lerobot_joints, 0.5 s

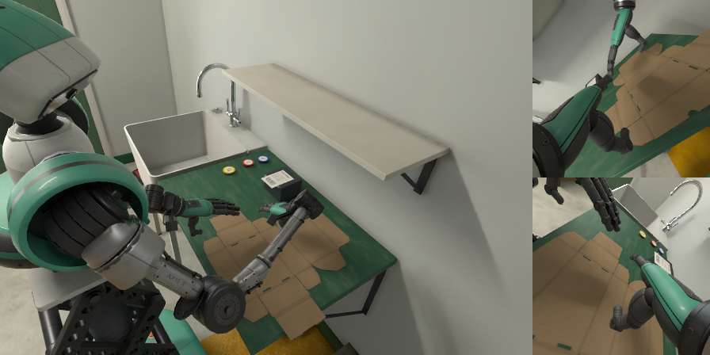R joints 29 28 -17 85 68 -89 -64, 482 -190 100, 0 0 -100, 14 99 1, 96, tips 16 16 107, 26 143 97, 4 153 102, -18 145 97, -39 124 84. L joints -6 9 -55 126 -33 -76 40, 315 -55 104, 22 -4 -98, -95 20 -22, 96, tips 16 -16 107, 27 -143 97, 4 -153 102, -17 -145 97, -38 -123 85. Torso joints 370. Base. Camera 6 -666 807, 53 61 -59, 77 -63 5
{"right_j1.pos": 29.0, "right_j2.pos": 28.2, "right_j3.pos": -17.1, "right_j4.pos": 85.1, "right_j5.pos": 68.0, "right_j6.pos": -89.4, "right_j7.pos": -64.4, "right_grip.pos": 100, "right_thumb_x.pos": 15.6, "right_thumb_y.pos": 16.1, "right_thumb_z.pos": 107.1, "right_index_x.pos": 26.4, "right_index_y.pos": 143.0, "right_index_z.pos": 97.1, "right_middle_x.pos": 4.3, "right_middle_y.pos": 153.2, "right_middle_z.pos": 101.8, "right_ring_x.pos": -17.7, "right_ring_y.pos": 144.7, "right_ring_z.pos": 97.4, "right_little_x.pos": -38.8, "right_little_y.pos": 123.6, "right_little_z.pos": 84.3, "left_j1.pos": -5.5, "left_j2.pos": 9.4, "left_j3.pos": -54.7, "left_j4.pos": 126.2, "left_j5.pos": -32.9, "left_j6.pos": -76.3, "left_j7.pos": 39.8, "left_grip.pos": 100, "left_thumb_x.pos": 15.9, "left_thumb_y.pos": -16.1, "left_thumb_z.pos": 106.9, "left_index_x.pos": 26.8, "left_index_y.pos": -143.2, "left_index_z.pos": 97.1, "left_middle_x.pos": 4.3, "left_middle_y.pos": -153.4, "left_middle_z.pos": 102.2, "left_ring_x.pos": -17.3, "left_ring_y.pos": -144.8, "left_ring_z.pos": 97.3, "left_little_x.pos": -38.3, "left_little_y.pos": -122.9, "left_little_z.pos": 85.1, "t1.pos": 370.4, "forward.pos": 0.0, "left.pos": 0.0, "turn_left.pos": 0.0}

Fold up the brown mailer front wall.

{"right_j1.pos": 29.4, "right_j2.pos": 27.9, "right_j3.pos": -17.5, "right_j4.pos": 84.7, "right_j5.pos": 67.6, "right_j6.pos": -89.4, "right_j7.pos": -64.3, "right_grip.pos": 100, "right_thumb_x.pos": 15.5, "right_thumb_y.pos": 16.1, "right_thumb_z.pos": 107.0, "right_index_x.pos": 26.2, "right_index_y.pos": 142.3, "right_index_z.pos": 97.6, "right_middle_x.pos": 4.3, "right_middle_y.pos": 153.1, "right_middle_z.pos": 101.8, "right_ring_x.pos": -17.6, "right_ring_y.pos": 145.2, "right_ring_z.pos": 97.0, "right_little_x.pos": -38.9, "right_little_y.pos": 123.5, "right_little_z.pos": 84.3, "left_j1.pos": -5.5, "left_j2.pos": 9.7, "left_j3.pos": -54.2, "left_j4.pos": 126.3, "left_j5.pos": -32.3, "left_j6.pos": -76.0, "left_j7.pos": 39.7, "left_grip.pos": 100, "left_thumb_x.pos": 15.4, "left_thumb_y.pos": -16.0, "left_thumb_z.pos": 107.0, "left_index_x.pos": 26.6, "left_index_y.pos": -142.6, "left_index_z.pos": 97.5, "left_middle_x.pos": 4.4, "left_middle_y.pos": -153.3, "left_middle_z.pos": 102.6, "left_ring_x.pos": -17.2, "left_ring_y.pos": -144.8, "left_ring_z.pos": 97.3, "left_little_x.pos": -38.2, "left_little_y.pos": -123.0, "left_little_z.pos": 85.0, "t1.pos": 370.4, "forward.pos": -16.2, "left.pos": -16.8, "turn_left.pos": -6.9}
